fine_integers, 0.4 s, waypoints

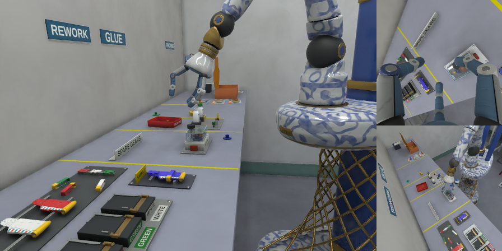R 513 -93 161, 49 -10 -87, -83 25 -50, 69, tips 0 -42 145, 37 21 145, -37 21 145. Base. Camera 746 699 282, -28 -93 -25, -95 30 -4
51285,-9300,16131,-16502,21949,-5504,6912,0,-4187,14550,3742,2114,14527,-3706,2148,14519,0,0,0

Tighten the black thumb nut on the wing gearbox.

51954,-9529,16737,-15911,21172,-6556,6921,0,-4199,14540,3724,2083,14533,-3691,2132,14528,-3,-1,0
